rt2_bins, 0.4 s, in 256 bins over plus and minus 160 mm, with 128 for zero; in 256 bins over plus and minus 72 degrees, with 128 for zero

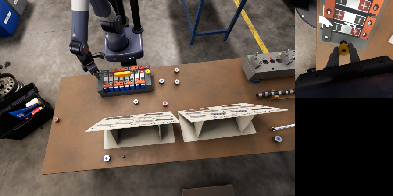R 356 -123 1009, 0 1 -100, 87 50 1, 27. Base. Camera 925 194 1756, -44 -2 -90, 8 99 -7

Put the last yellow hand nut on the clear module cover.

0 128 128 124 128 128 129 255 128 128 128
